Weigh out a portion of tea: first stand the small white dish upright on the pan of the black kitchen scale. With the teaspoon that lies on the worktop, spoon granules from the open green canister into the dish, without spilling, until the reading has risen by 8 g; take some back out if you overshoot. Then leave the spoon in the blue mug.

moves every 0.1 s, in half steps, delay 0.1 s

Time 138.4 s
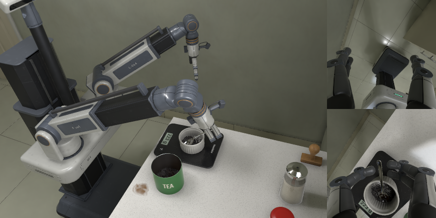C541 R516690437531591528529519406023t500479630i512519631m488519631e475644428 L508712568500600500504500400126t500575645i512426647m488426647e485661564

hold
hold
hold
hold
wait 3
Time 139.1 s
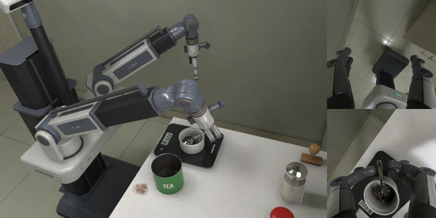C541 R516690437531591528529519406024t500479629i512520631m488520631e475644428 L508712568500600500504500400126t500575645i512426647m488426647e485661564

R499498502494502498500
R500500503485504495500
R502500504477506493500
R500500506469510490500
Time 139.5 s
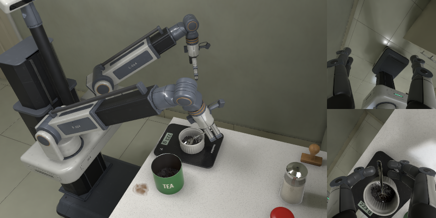C541 R516690437532592523528514405024t500479629i512520631m488520631e475644430 L508712568500600500504500400126t500575645i512426647m488426647e485661564

R499500504466512487500
R499500504465512489500
R500498503467514490500
R499498502467514490500
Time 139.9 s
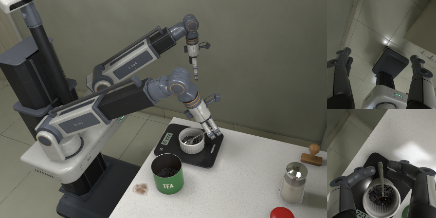C541 R517691437540591499521489403024t500479629i512520631m488520631e470645444 L508712568500600500504500400126t500575645i512426647m488426647e485661564

R497498500467514490500
R499498502465514489500
R499498502465514489500
R499498502467514490500
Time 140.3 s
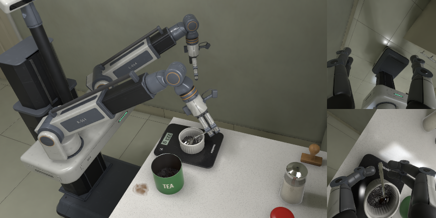C541 R517691437546584472509464407024t500479629i512520631m488520631e466649457 L508712568500600500504500400126t500575645i512426647m488426647e485661564

R499498502467514490500
R497498500467514490500
R497498500468514488500
R499498502468514488500
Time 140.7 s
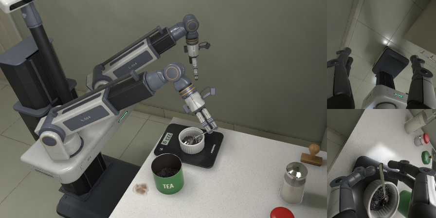C541 R517690436547571447496442419024t500479629i512520631m488520631e465656469 L508712568500600500504500400126t500575645i512426647m488426647e485661564

R497496500467516490500
R497496500466516487500
R497496500466516487500
R497496500468516488500
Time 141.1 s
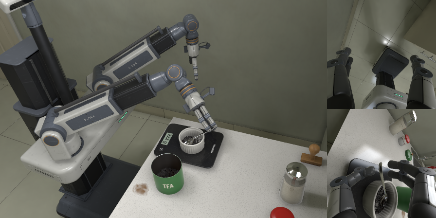C541 R517690436545551427482425436024t500479629i512520631m488520631e465666479 L508712568500600500504500400126t500575645i512426647m488426647e485661564

R497496497469516490500
R497496497471516488500
R498496499475512489500
R499496502482508493500
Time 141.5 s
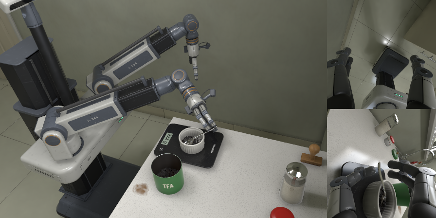C541 R517689435539529413469415458024t500479629i512520631m488520631e468676485 L508712568500600500504500400126t500575645i512426647m488426647e485661564

R497498500491506498500
hold
R498498499500500500500
hold
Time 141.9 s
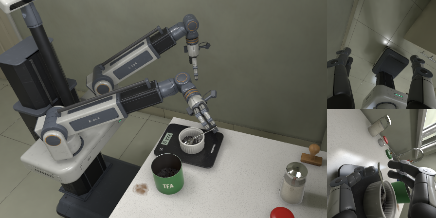C541 R517688435536520409465412467024t500479629i512520631m488520631e470680487 L508712568500600500504500400126t500575645i512426647m488426647e485661564

hold
hold
hold
hold
R498502499500498500500
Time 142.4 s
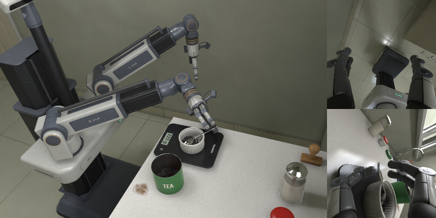C541 R517688435536520409465413466024t500479629i512520631m488520631e470680487 L508712568500600500504500400126t500575645i512426647m488426647e485661564

R498504496500496500500
R498502496
R498500499
hold
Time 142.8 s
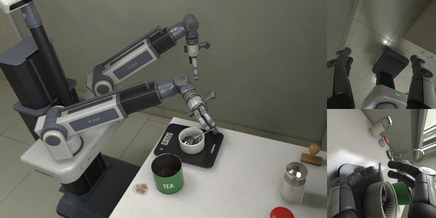C541 R517689435538520410466413466024t500479629i512520631m488520631e469681487 L508712568500600500504500400126t500575645i512426647m488426647e485661564

hold
Rt500502500i500499500m500499500
Rt500506500i500495500m500495500
hold
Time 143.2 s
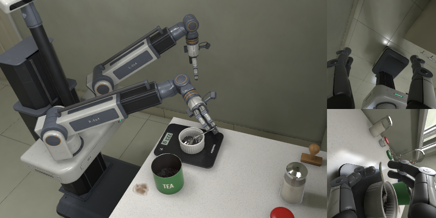C541 R517689435538520410466412466022t500480629i512520631m488519631e469681487 L508712568500600500504500400126t500575645i512426647m488426647e485661564

Ri500495500m500495500
Rt500503500i500495500m500495500
Ri500495500m500495500
Rt500502500i500495500m500495500
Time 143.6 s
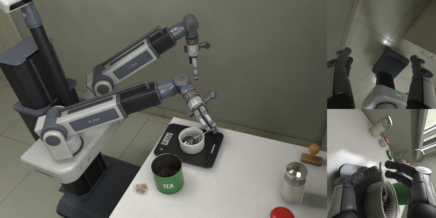C541 R517689435538520410466413466011t500485629i512514631m488513631e469681487 L508712568500600500504500400126t500575645i512426647m488426647e485661564

Rt500503500i500495500m500495500
Rt500504500i500495500m500495500
Rt500504500i500495500m500495500
Rt500504500i500495500m500499500
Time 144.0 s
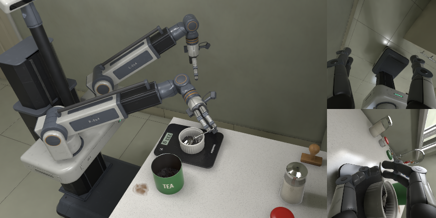C541 R517689435538520410466413466002t500489630i512508631m488508631e469681487 L508712568500600500504500400126t500575645i512426647m488426647e485661564

Rt500500499i500499499m500499499
Rt500502498i500499498m500497497
Rt500503497i500498497m500495497
Rm500496497
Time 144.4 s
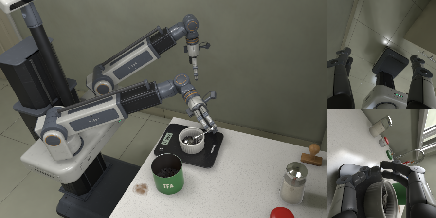C541 R517689435538520410466412466001t500489629i512507630m488508631e469681487 L508712568500600500504500400126t500575645i512426647m488426647e485661564

Rt500504498i500497499m500495498
Rm500496498
hold
hold
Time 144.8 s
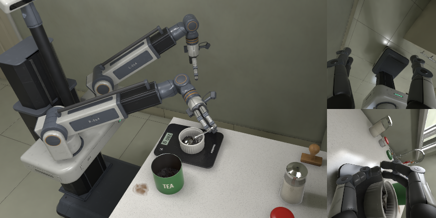C541 R517689435538520410466412466000t500490629i512506630m488507630e469681487 L508712568500600500504500400126t500575645i512426647m488426647e485661564

hold
hold
hold
hold
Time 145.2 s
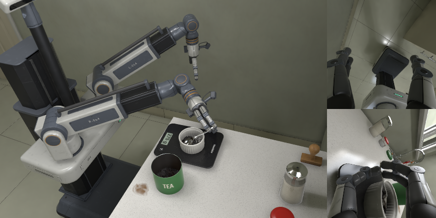C541 R517689435538520410466412466000t500490629i512506630m488507630e469681487 L508712568500600500504500400126t500575645i512426647m488426647e485661564

R500488500495502496500
R503478500494504492500
R503470500493506486500
R500466500496506480500
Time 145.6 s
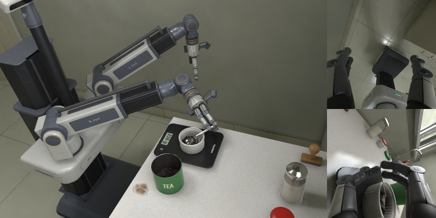C541 R517686435537516408462413469000t500490629i512506630m488507630e470681487 L508712568500600500504500400126t500575645i512426647m488426647e485661564

R494464500499504473500
R489464498502504467500
R486464498503504463500
R484464497503506463500
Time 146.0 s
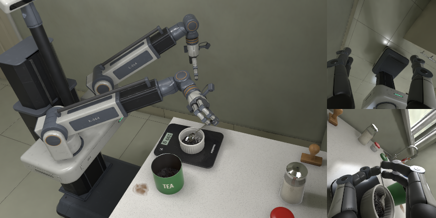C541 R516679435536508407443423471000t500490629i512506630m488507630e470679488 L508712568500600500504500400126t500575645i512426647m488426647e485661564

R483466496504506464500
R480468496504506464500
R478470495504506464500
R478472495506506466500
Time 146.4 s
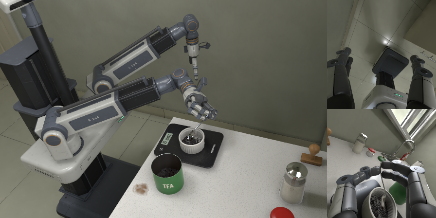C541 R512672434533502406423442472000t500490629i512506630m488507630e468676488 L508712568500600500504500400126t500575645i512426647m488426647e485661564

R477474493507506467500
R477476493506506468500
R477474493506506471500
R478472492505504475500
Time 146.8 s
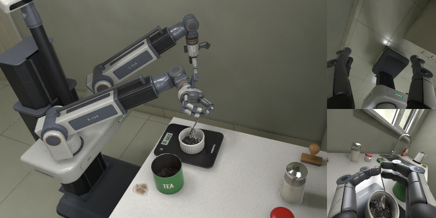C541 R508667433529499404411464473000t500490629i512506630m488507630e466674488 L508712568500600500504500400126t500575645i512426647m488426647e485661564

R482464493503500484500
R488460495502498491500
R491460495502498494500
R494464495
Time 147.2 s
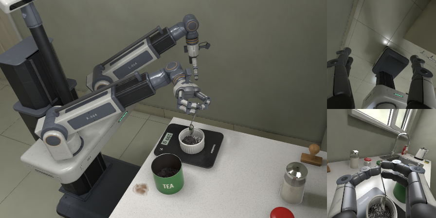C541 R505660432529498404407475472000t500490629i512506630m488507630e463669487 L508712568500600500504500400126t500575645i512426647m488426647e485661564

R495476496501500498500
hold
hold
hold
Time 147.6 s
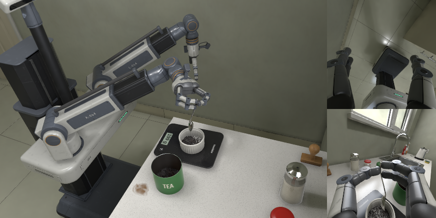C541 R505656431529499404407476472000t500490629i512506630m488507630e463664486 L508712568500600500504500400126t500575645i512426647m488426647e485661564

R495484493
R492470485
R487466473500502500500
R480470459500504500500
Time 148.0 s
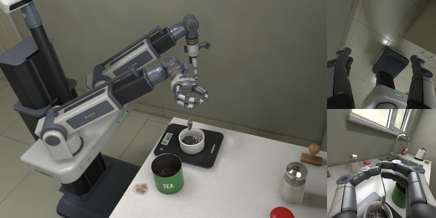C541 R504652429529499404407476472000t500490629i512506630m488507630e462662485 L508712568500600500504500400126t500575645i512426647m488426647e485661564

R471480438501506498500
R466488423501508498500
R461492417501508498500
R461494417503508500500
